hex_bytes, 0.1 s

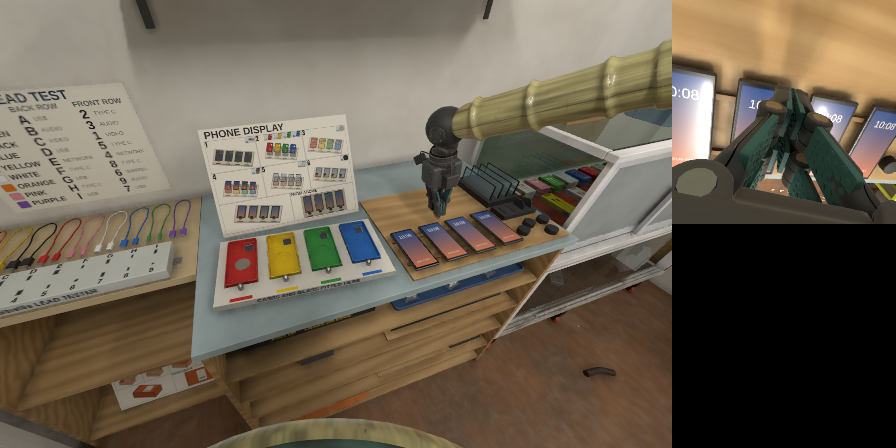R 282 451 606, 16 99 5, 94 -17 28, 1. Base. Camera 1391, 0 65 76, 100 0 0

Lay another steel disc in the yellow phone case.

8006CA7C47D2800800FFC800800800
